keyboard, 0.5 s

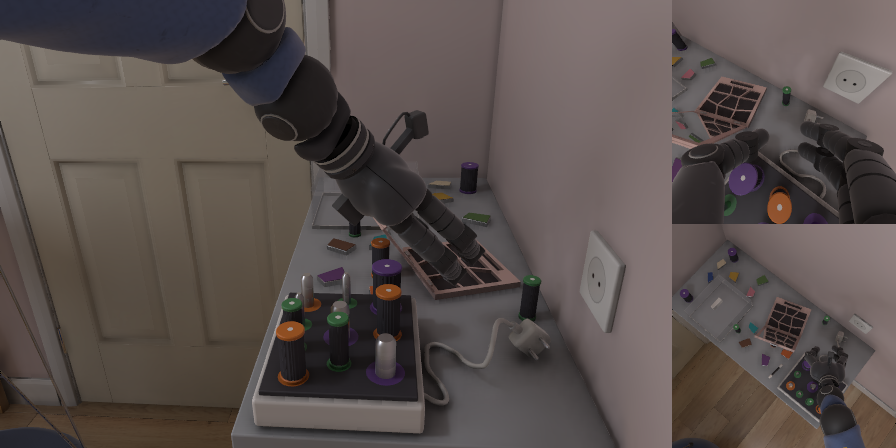R 115 295 569, 59 75 30, 44 1 -90, 38, tips 0 -31 177, 15 30 178, -15 30 178. Base. Camera 441, -1 41 91, 100 3 0

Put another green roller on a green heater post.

> d81 f12 w38 i1 e19 l6
